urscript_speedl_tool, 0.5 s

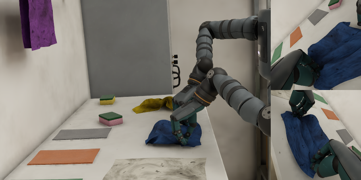R 158 385 1271, -1 100 0, -87 -1 -50, 0, tips 15 37 124, 21 51 126, 4 51 125, -12 47 122, -28 49 109. L 125 384 1084, -1 100 0, 99 1 -17, 0, tips 15 -44 122, 22 -53 126, 5 -43 122, -12 -47 122, -28 -49 109. Camera 401, -2 19 98, 100 8 0

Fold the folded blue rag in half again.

speedl(in_tool([-0.005, 0.015, -0.095, 0.00, 0.00, 0.00]), a=5) # right
rq_move(255) # right
set_thumb([0.000, 0.000, 0.000]) # right
set_index([0.000, 0.000, 0.000]) # right
set_middle([0.000, 0.000, 0.000]) # right
set_ring([0.000, 0.000, 0.000]) # right
set_little([0.000, 0.000, 0.000]) # right
speedl(in_tool([0.003, -0.014, -0.093, 0.00, 0.00, 0.00]), a=5) # left
rq_move(255) # left
set_thumb([0.000, 0.000, 0.000]) # left
set_index([-0.001, 0.002, -0.001]) # left
set_middle([0.000, 0.000, 0.000]) # left
set_ring([0.000, 0.000, 0.000]) # left
set_little([0.000, 0.000, 0.000]) # left
